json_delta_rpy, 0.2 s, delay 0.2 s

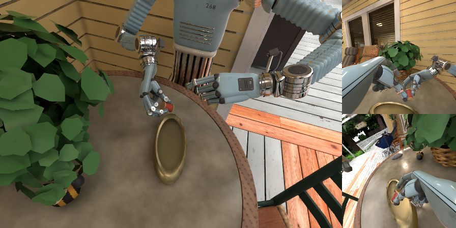R 458 -12 865, -3 87 -50, 92 -17 -35, 21, tips 16 72 126, 26 109 127, 6 109 127, -9 65 57, -22 62 50. L 463 100 992, -40 -53 -75, -59 77 -23, 39, tips 17 -45 128, 16 -133 128, 7 -69 81, -10 -63 71, -21 -61 63. Camera 925 118 1372, -64 -15 -75, -30 95 7

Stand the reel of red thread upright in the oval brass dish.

{"right": {"position": {"x": 13.1, "y": 7.7, "z": -7.8}, "rotation": {"roll": -7.1, "pitch": -4.1, "yaw": -0.1}, "grip": 0.06}, "left": {"grip": 0.37}}
